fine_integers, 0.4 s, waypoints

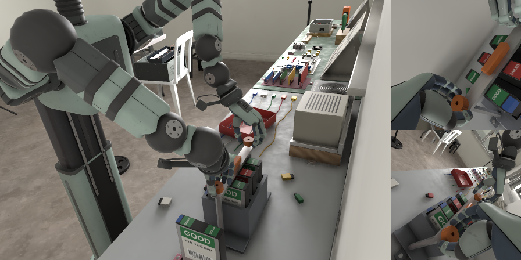R 507 -112 189, -1 0 -100, -16 99 0, 32, tips 14 17 104, 18 61 105, 3 62 105, -11 59 103. L 507 85 190, -1 0 -100, -99 12 1, 31, tips 13 -19 104, 18 -62 106, 3 -63 106, -11 -56 103. Base. Camera 758 -570 650, -46 73 -51, 87 48 -11
50734,-11176,18928,2548,-31206,-65,3198,1427,1661,10403,1754,6056,10514,328,6183,10492,-1062,5912,10259,50715,8451,19035,20791,-23434,-150,3131,1318,-1862,10414,1828,-6201,10569,289,-6305,10613,-1065,-5590,10255,0,0,0

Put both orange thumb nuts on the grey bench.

50737,-11003,18789,-10276,-29538,51,3497,1287,1539,10415,1746,6268,10512,330,6354,10490,-1060,6427,10256,50558,8519,18981,9574,-29856,0,3607,1263,-1552,10416,1730,-6303,10568,290,-6559,10562,-1064,-6251,10253,6,-4,-5
